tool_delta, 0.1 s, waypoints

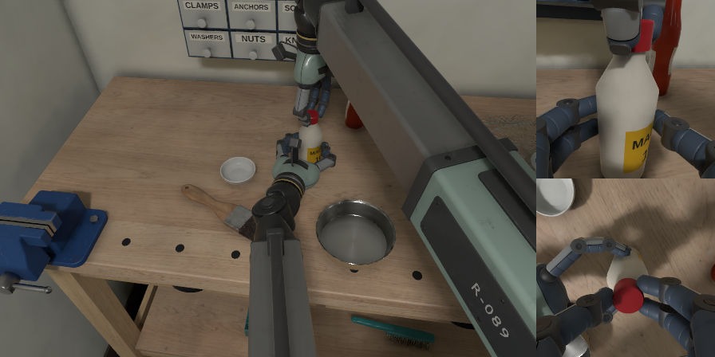R 64 500 637, 0 100 0, 52 0 86, 19, tips 0 -18 145, 12 18 146, -12 18 146. L 64 578 634, 32 19 93, 95 0 -32, 42, tips 0 30 145, 12 -29 146, -12 -29 146. Camera 643, -3 73 68, 100 4 0

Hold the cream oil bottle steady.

R501501502500500580486t500516494i500488496m500486495 L500500500500500500486t500473490i500521494m500522494
